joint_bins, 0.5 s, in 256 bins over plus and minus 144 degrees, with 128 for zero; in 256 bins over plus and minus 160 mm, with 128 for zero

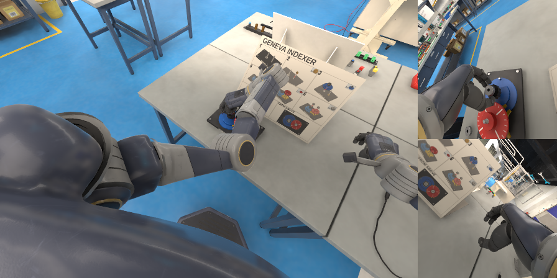R joints 71 85 -118 103 9 -35 82, 550 -328 136, 34 -9 -94, 94 2 34, 43, tips 15 18 124, 24 76 125, 6 76 125, -10 40 66, -22 39 60. L joints -34 61 47 38 -75 -104 109, 568 139 86, 0 0 -100, 28 -96 0, 32, tips 15 -23 124, 23 -70 125, 6 -70 125, -10 -40 66, -22 -39 60. Torso joints 597. Camera 95 26 661, 45 22 -87, 43 -90 0

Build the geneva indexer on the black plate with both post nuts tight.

128 128 128 128 128 128 128 115 128 128 128 128 128 128 128 128 128 128 128 128 128 128 128 129 129 128 127 128 127 130 85 128 128 128 128 128 128 128 128 128 128 128 128 128 128 128 128
